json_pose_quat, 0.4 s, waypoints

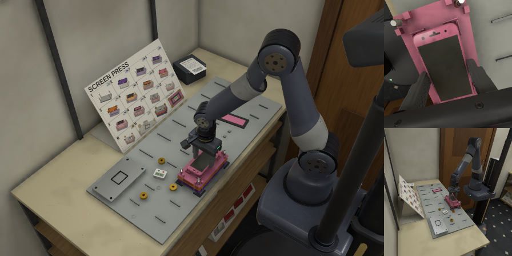R 414 106 91, 3 0 -100, 100 0 3, 58. Base. Camera -93 852 1153, 42 -57 -71, -80 -60 -1
{"arm": {"position": [0.414, 0.106, 0.091], "rotation": [0.008, 0.707, 0.707, 0.011], "gripper": 0.058}, "base": [0.000, 0.000, 0.000]}

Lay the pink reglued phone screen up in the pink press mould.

{"arm": {"position": [0.414, 0.105, 0.087], "gripper": 0.049}}
